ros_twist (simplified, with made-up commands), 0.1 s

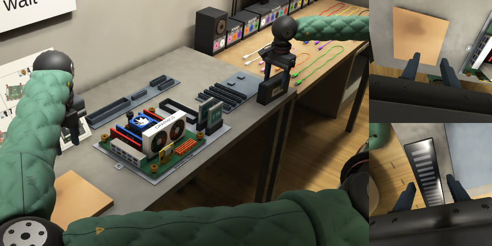R 577 -486 69, 0 1 -100, 99 -15 0, 64. L 758 334 175, 0 0 -100, -6 -100 0, 42. Camera 50 830 823, 47 -67 -57, -80 -60 3

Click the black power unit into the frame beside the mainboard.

right_twist: {linear: {x: -0.001, y: -0.001, z: -0.016}, angular: {x: 0.00, y: 0.00, z: 0.00}}
right_gripper: {position: 0.064}
left_twist: {linear: {x: 0.000, y: 0.000, z: 0.000}, angular: {x: 0.00, y: 0.00, z: 0.00}}
left_gripper: {position: 0.042}
